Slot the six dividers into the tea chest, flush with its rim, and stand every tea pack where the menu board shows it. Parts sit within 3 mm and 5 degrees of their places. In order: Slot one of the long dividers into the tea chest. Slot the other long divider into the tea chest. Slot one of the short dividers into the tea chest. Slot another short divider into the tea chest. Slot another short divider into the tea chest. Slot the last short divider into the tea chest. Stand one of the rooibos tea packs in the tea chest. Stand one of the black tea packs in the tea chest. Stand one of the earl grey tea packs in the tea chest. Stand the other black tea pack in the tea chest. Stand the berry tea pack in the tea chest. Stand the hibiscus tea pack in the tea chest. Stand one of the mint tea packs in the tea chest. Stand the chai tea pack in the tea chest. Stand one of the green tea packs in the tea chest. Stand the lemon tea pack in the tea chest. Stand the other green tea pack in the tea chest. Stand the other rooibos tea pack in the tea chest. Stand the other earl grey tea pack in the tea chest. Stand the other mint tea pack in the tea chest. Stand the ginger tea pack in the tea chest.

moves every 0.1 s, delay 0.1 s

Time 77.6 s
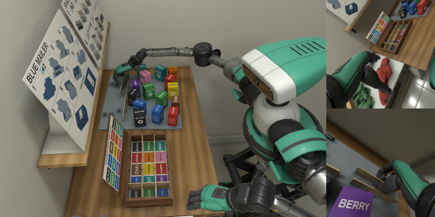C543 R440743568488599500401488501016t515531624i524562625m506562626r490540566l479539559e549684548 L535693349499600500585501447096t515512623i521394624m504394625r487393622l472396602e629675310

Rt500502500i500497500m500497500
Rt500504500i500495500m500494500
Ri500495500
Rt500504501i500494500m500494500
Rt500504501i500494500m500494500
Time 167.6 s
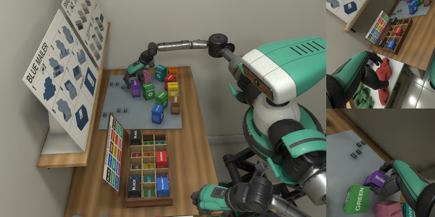C543 R461734555501600501401501484047t515516624i524578625m507578625r490540566l479539559e568678558 L535694350500600499585500448060t515491625i524416626m506416625r490460566l479461559e626679309

Ri500495500
Rt500504500i500495500m500495500
Rt500502500i499500500m500499500
Rt500506499i499499499m500498499r500500498l500500499
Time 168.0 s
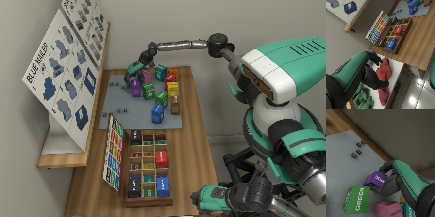C543 R461734555501600501401501484041t515518624i524574625m507574625r490540566l479539560e568678559 L535694350500600499585500448060t515491625i524416626m506416625r490460566l479461559e626679309

Rt501511498i500497499m500497499r500500497l500500497
Rl501500497
Ri500495500m499495499r500500497
Ri499494500r500500497l501501497
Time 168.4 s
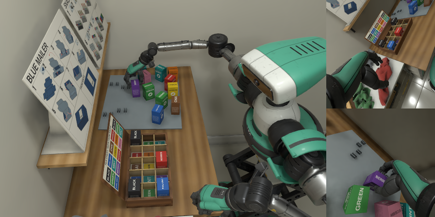C543 R461734555501600501401501484039t515520624i524575625m507574625r490540563l479539557e568678559 L535694350500600499585500448060t515491625i524416626m506416625r490460566l479461559e626679309

Rr500500497
Rt500509499m500495499r500500497l500500498
Ri500495499r500500497l500500498
R500499500
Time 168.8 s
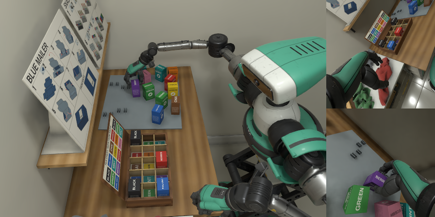C543 R461734555501600501401501484039t515520624i523574625m506574625r491540559l479540554e568678559 L535694350500600499585500448060t515491625i524416626m506416625r490460566l479461559e626679309

R500492500
R500483498m500496499r499501498l500501498
R499478491
R499476482
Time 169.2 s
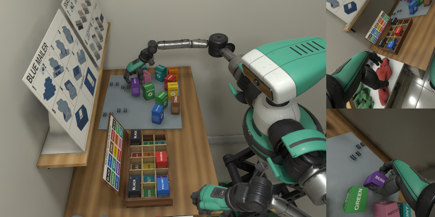C543 R461728554500600501401501484039t515520624i524574625m506574625r490541557l479541552e568677559 L535694350500600499585500448060t515491625i524416626m506416625r490460566l479461559e626679309

R498476468r500502499l500501499
R498479456
R500483448
R504486445
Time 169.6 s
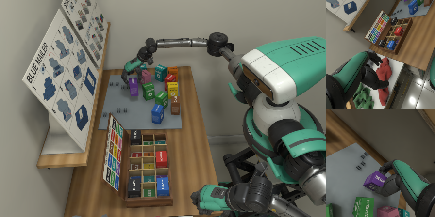C543 R460719537500600501401500484039t515520624i524574625m506574625r490542556l478542551e566675558 L535694350500600499585500448060t515491625i524416626m506416625r490460566l479461559e626679309

R507487444e492492497
R509488444499501500500e492491497
R512488444e491492496
R515490444500501499500e488493494
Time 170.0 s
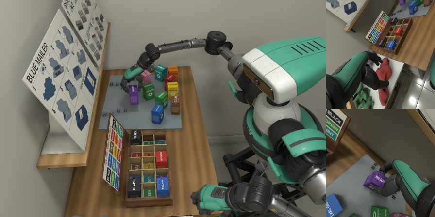C543 R464714513500600500401500485039t515520624i524574625m506574625r490542556l478542551e563672556 L535694350500600499585500448060t515491625i524416626m506416625r490460566l479461559e626678309

R516489445500502500500e487491491
R517489445e485489490
R518488446499502500500e483487488
R519487447e481484485
